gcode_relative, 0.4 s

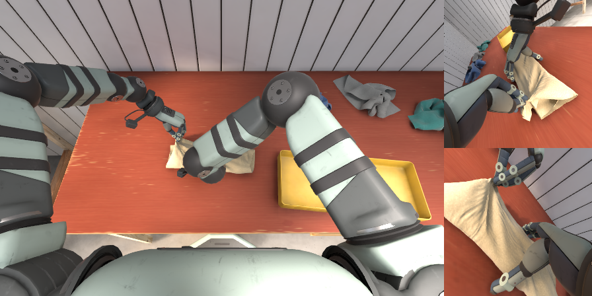R 427 35 856, 7 1 -100, 100 -7 6, 81, tips 13 -22 97, 18 99 99, 3 100 99, -10 101 96. L 482 151 902, -24 0 -97, 1 100 0, 0, tips 11 -39 103, 19 -42 106, 3 -42 107, -11 -38 102. Base. Head 0 62. Camera 119 2 1515, 47 0 -88, 0 -100 0

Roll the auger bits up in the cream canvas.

T1 G91 G1 X-0.2 Y-0.1 Z3.8 A-0.1 B0.2 C-0.5 S80.6
T1 M100 (thumb) 0.1 9.2 3.6
T1 M100 (index) 0.0 -13.7 4.3
T1 M100 (middle) -0.3 -14.1 3.5
T1 M100 (ring) 0.0 -13.9 3.4
T2 G91 G1 X0.0 Y0.0 Z0.0 A0.0 B0.0 C0.0 S0.1
